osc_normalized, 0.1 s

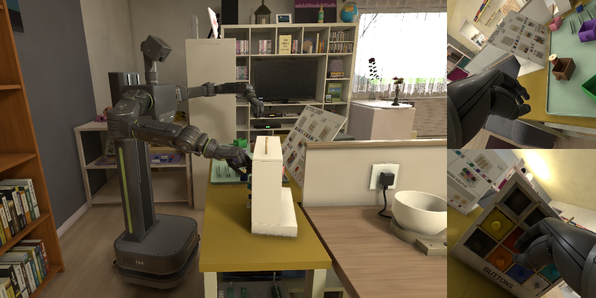R 643 -533 903, 50 4 -87, 87 6 50, 6, tips 12 30 104, 20 49 106, 6 49 105, -8 34 55, -18 33 50. L 582 278 952, 11 -9 -99, -76 64 -14, 6, tips 12 -31 104, 20 -48 105, 5 -49 105, -8 -34 55, -18 -33 50. Base. Camera 771 -1303 1200, -24 93 -27, 97 24 -2

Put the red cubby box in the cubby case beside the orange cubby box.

[-0.012, 0.005, 0.012, 0.000, 0.000, 0.000, 0.84, 0.000, 0.000, 0.000, 0.000, 0.000, 0.000, 0.000, 0.000, 0.000, 0.000, 0.000, 0.000, 0.000, 0.000, 0.000, 0.005, -0.017, -0.011, 0.003, 0.000, -0.035, 0.84, 0.003, 0.009, 0.000, 0.000, -0.009, 0.000, 0.000, -0.006, 0.000, 0.000, 0.000, 0.000, 0.000, 0.000, 0.000, 0.000, 0.000, 0.000]
